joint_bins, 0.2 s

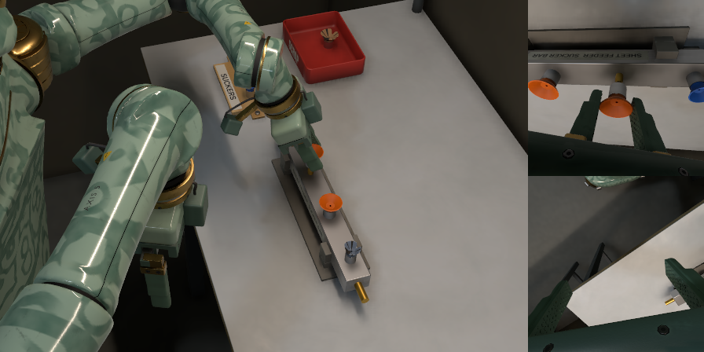R joints 140 28 -91 107 -93 117 -138, 403 -84 259, 0 0 -100, 0 100 0, 110. L joints 99 53 -77 116 103 -110 104, 555 249 97, 42 6 -91, -14 99 1, 34. Torso joints 223. Base. Camera 561 -595 992, -7 66 -75, 99 11 1

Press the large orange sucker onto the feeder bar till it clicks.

128 128 128 128 128 128 128 255 124 128 127 129 122 132 128 56 128 128 128 128
